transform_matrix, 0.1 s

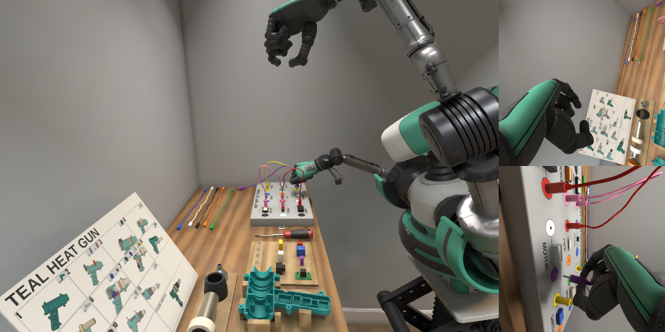R 411 -533 83, 40 -62 -68, 88 48 8, 2, tips 17 34 107, 19 56 108, 7 45 65, -10 42 58, -22 41 52. L 480 133 561, 34 20 -92, -72 68 -12, 13, tips 17 -27 107, 17 -66 107, 6 -44 75, -10 -40 66, -21 -39 59. Base. Camera 496 760 536, 9 -96 -27, -100 -8 -5
right matrix: -0.276 0.876 0.396 0.411 0.627 0.477 -0.617 -0.533 -0.729 0.078 -0.680 0.083; gripper: 0.002; thumb: 0.017 0.034 0.107; index: 0.019 0.056 0.108; middle: 0.007 0.045 0.065; ring: -0.010 0.042 0.058; little: -0.022 0.041 0.052
left matrix: -0.602 -0.724 0.338 0.480 -0.705 0.680 0.202 0.133 -0.375 -0.117 -0.919 0.561; gripper: 0.013; thumb: 0.017 -0.027 0.107; index: 0.017 -0.066 0.107; middle: 0.006 -0.044 0.075; ring: -0.010 -0.040 0.066; little: -0.021 -0.039 0.059
base: 0.000 0.000 0.000

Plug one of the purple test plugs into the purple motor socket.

right matrix: -0.276 0.876 0.396 0.412 0.628 0.476 -0.616 -0.534 -0.728 0.079 -0.681 0.080; gripper: 0.000; thumb: 0.018 0.038 0.105; index: 0.020 0.052 0.106; middle: 0.007 0.045 0.066; ring: -0.010 0.042 0.057; little: -0.022 0.040 0.053
left matrix: -0.602 -0.724 0.337 0.480 -0.705 0.680 0.202 0.133 -0.375 -0.117 -0.920 0.561; index: 0.017 -0.067 0.107; middle: 0.006 -0.043 0.075
